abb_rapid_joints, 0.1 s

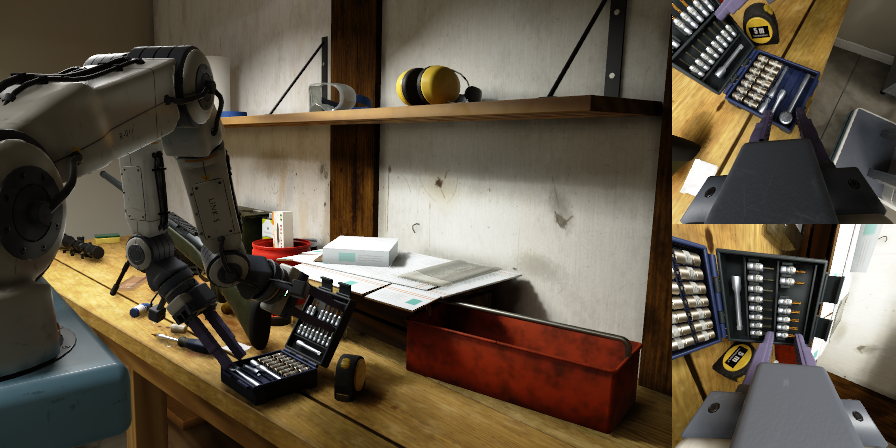R joints -44 65 88 61 -40 -118, 834 152 116, 85 3 -53, 53 2 85, 30. L joints 31 59 116 -93 -43 7, 680 236 48, 38 -56 -74, -83 -55 0, 35. Torso joints 878. Camera 260 -639 426, 59 80 -15, 81 -59 1
T_ROB_R: MoveAbsJ [-43.5,64.8,87.5,60.6,-40.3,-118.4], vmax, fine, tool0;
T_ROB_R: g_MoveTo 30.0;
T_ROB_L: MoveAbsJ [31.4,59.3,115.9,-92.8,-42.6,6.8], vmax, fine, tool0;
T_ROB_L: g_MoveTo 35.0;
Set_torso [877.9];

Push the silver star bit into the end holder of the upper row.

T_ROB_R: MoveAbsJ [-46.3,58.6,96.2,61.2,-42.6,-116.0], vmax, fine, tool0;
T_ROB_L: MoveAbsJ [32.7,55.7,117.9,-96.6,-41.9,9.5], vmax, fine, tool0;
T_ROB_L: g_MoveTo 35.1;
